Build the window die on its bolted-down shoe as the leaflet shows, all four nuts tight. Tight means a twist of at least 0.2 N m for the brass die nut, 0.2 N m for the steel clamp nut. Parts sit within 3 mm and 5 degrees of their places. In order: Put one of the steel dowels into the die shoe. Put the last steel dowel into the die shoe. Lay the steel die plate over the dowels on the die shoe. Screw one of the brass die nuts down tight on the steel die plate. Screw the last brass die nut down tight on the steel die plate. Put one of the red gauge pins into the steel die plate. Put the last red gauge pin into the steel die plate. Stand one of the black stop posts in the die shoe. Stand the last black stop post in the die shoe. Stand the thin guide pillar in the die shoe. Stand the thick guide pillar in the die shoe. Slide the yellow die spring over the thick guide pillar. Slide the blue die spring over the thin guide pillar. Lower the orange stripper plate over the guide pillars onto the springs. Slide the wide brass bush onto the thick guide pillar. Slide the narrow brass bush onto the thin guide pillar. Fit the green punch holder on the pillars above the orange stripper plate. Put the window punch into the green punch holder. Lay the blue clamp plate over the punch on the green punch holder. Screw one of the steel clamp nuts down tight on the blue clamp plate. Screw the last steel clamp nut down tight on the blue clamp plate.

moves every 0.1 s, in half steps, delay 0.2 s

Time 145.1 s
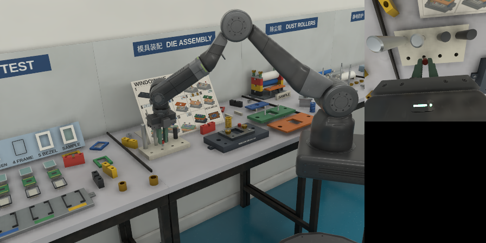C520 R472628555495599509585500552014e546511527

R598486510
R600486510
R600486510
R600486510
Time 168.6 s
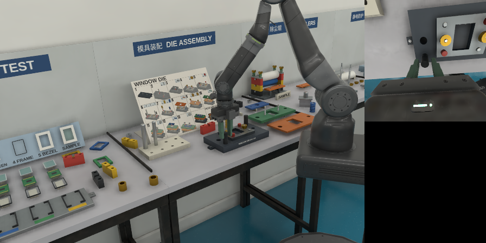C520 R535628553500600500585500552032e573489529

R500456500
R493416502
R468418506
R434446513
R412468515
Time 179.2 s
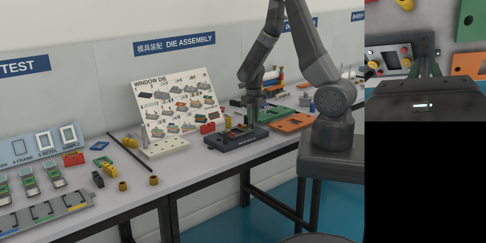C520 R571629589500600500586500552028e588487552

R500404500
R503384497
R497392497
R465418490
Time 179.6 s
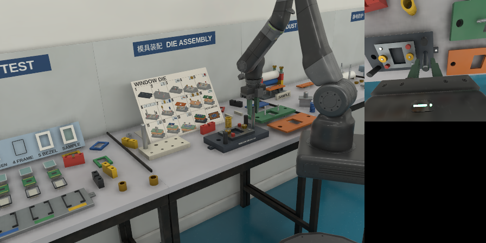C520 R571612589500600501586500552028e601480541

R432446482
R406476477
R394496475
R390504474
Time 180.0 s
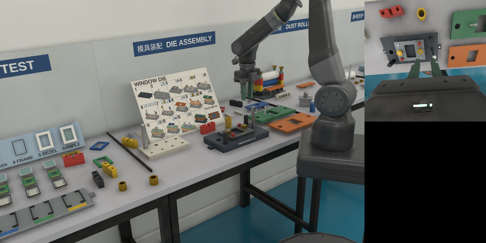C520 R558599586500600501586500552028e603478535

R390506474
R393506473
R393506473499500502503
R393504473
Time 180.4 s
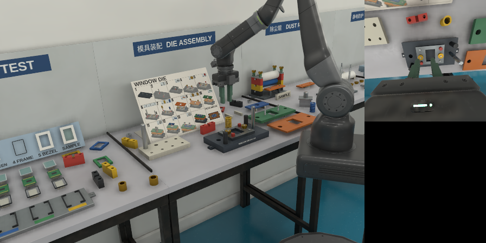C520 R534601580501600501586499552028e589482536

R395504473
R395504473
R392504474499500502503
R394504475
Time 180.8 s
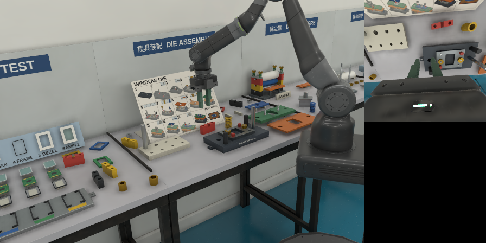C520 R510602574500600500586499552031e574489536

R395504473
R395504473
R394504475
R394504475
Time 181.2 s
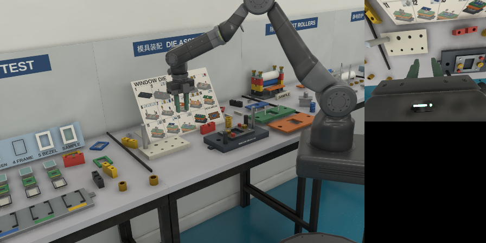C520 R486603569500600500586500552032e559499534

R395504473
R395506473
R401510475
R426528482
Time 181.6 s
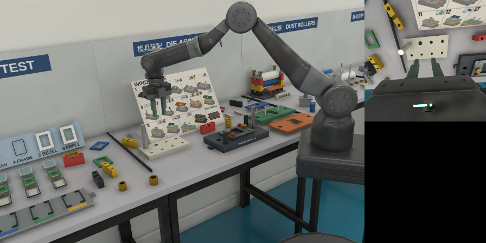C520 R462604563500600500586500552032e544514532

R453546490
R478556496
R496558501
R502546501
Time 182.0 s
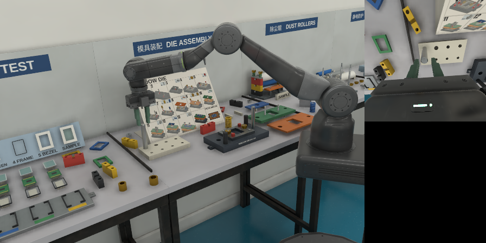C520 R450614560500600500586500552032e534528531

R502532501
R502516501
hold
hold
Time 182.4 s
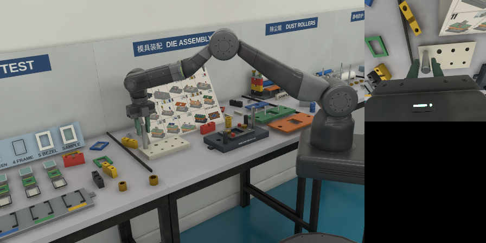C520 R450622560500600500586500552032e532531532

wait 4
R504498501
hold
R504498501
hold
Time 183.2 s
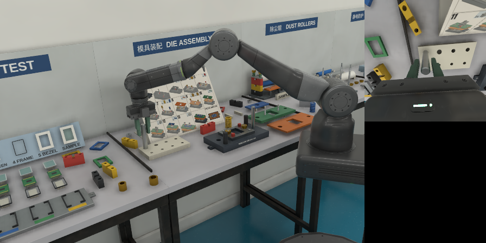C520 R450622560500600500586500552032e533531532

hold
R503516499
R503532499
R502536501
R502528501
R504514501
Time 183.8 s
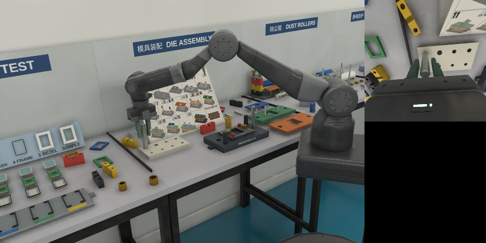C520 R450626560500600500586500552032e531533532

R502502501
hold
R502498501500500500468
hold
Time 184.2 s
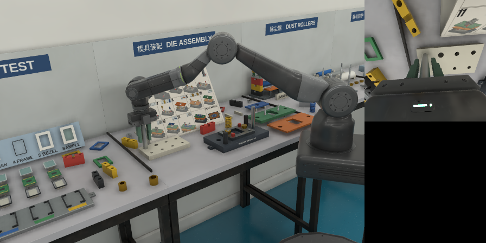C520 R450630560500600500586500552032e531534532

hold
hold
hold
hold
hold
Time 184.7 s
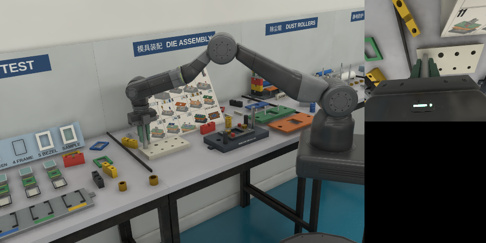C520 R450630560500600500586500552020e531534532

hold
R503490499
R503482499
R502468501
R506458500
R529448502
R556450503
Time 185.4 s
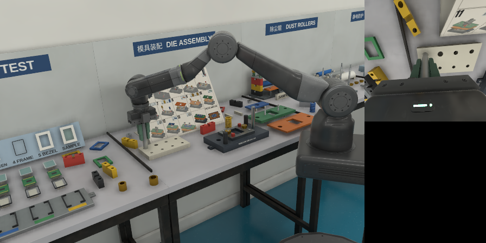C520 R450625560500600500586500552020e532531532

R582464504
R596482504
R602490505
R602490505
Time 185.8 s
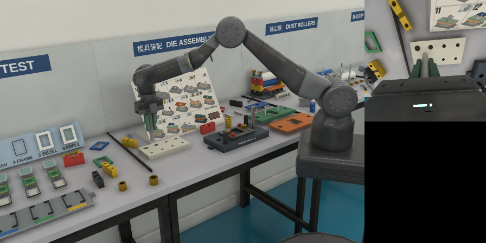C520 R463617561499600500586500552020e544514532

R601492504
R601492504
R601494504
R599494503
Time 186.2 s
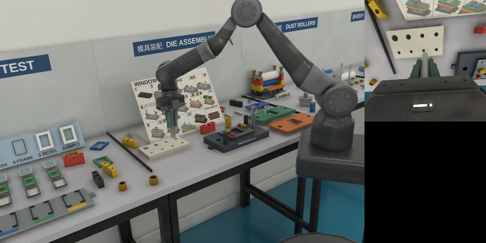C520 R486616562499600500585500552020e557501532

R594496504
R592498503
R587500501
R582504502
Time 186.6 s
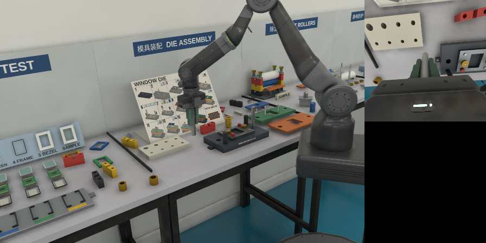C520 R507616563499600500586500552020e568492532

R575510503
R564518504
R544522503
R523520500
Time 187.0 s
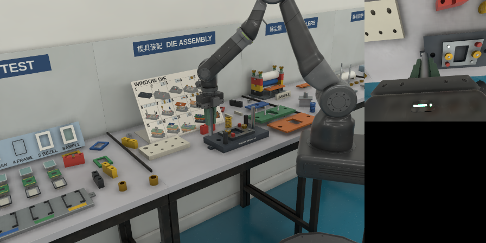C520 R524618563499600500586500552020e575488533

R509510499
R503502499
hold
hold
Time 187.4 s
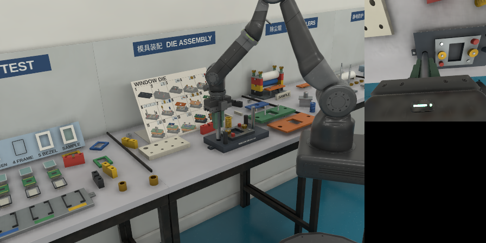C520 R528622564500600500586500552020e574489533

hold
hold
hold
R501498498
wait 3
R503502499
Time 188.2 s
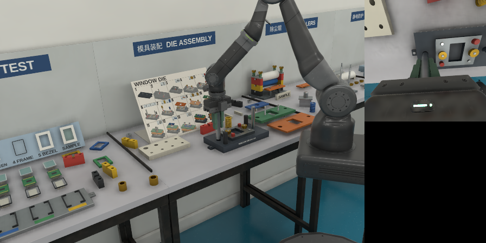C520 R528622563500600500586500552020e574489533

R502506501
R502508501
R502508501
R503504499
hold
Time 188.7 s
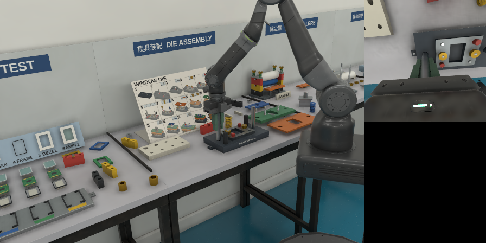C520 R528624564500600500586500552020e573490534

hold
R503506499
R503514499
R503516499
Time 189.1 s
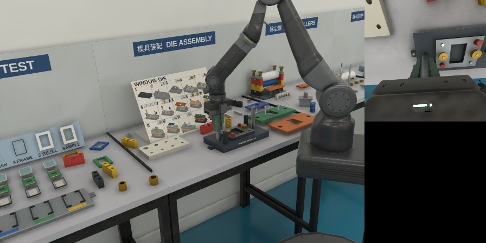C520 R528625564500600500586500552020e572490534

R501514498
hold
R503500499
hold
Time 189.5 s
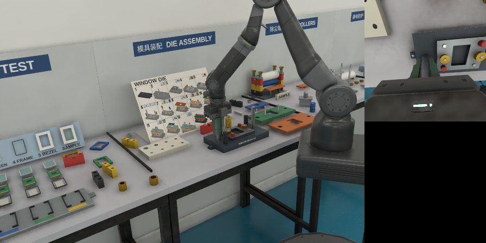C520 R528629564500600500586500552020e569492535

hold
R503500499500500500512
hold
hold
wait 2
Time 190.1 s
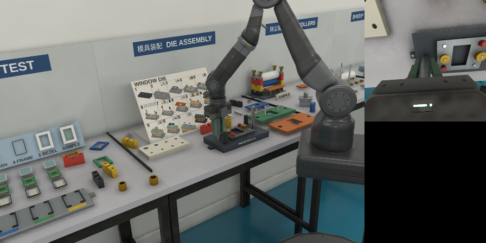C520 R528629563500600500586500552032e569492535

hold
hold
hold
hold
